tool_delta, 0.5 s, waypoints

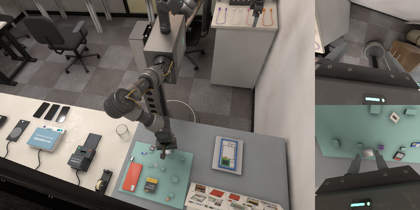R -92 1094 442, 0 100 0, -100 0 -4, 41. L 518 826 1195, 0 100 0, -25 0 -97, 110. Base. Camera 1128, -11 81 57, 99 14 0

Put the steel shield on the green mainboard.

R500500515500500500500 L500500500 B500500500
